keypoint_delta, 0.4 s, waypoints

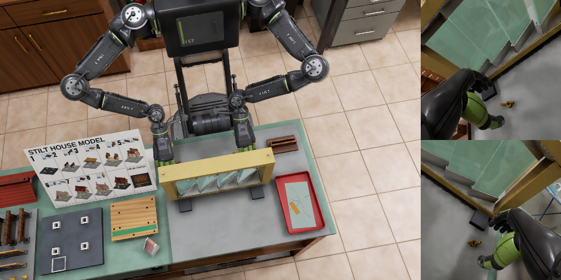R -236 1280 519, 3 99 -11, 15 -11 -98, 67, tips 15 6 124, 21 88 126, 4 88 126, -13 88 122, -28 90 109. L 45 1278 564, 3 99 -13, -16 13 98, 66, tips 15 -6 124, 21 -88 126, 4 -87 126, -12 -88 122, -28 -90 109. Base. Camera 2107, -6 90 43, 100 6 0

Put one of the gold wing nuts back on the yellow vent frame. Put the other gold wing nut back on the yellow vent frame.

R501507498504497473495503528t500515500i500486500m500484499r500485500l500485501 L501507500501497475500504529t500486500i500514500m500516500r500515500l501514500 B500500500
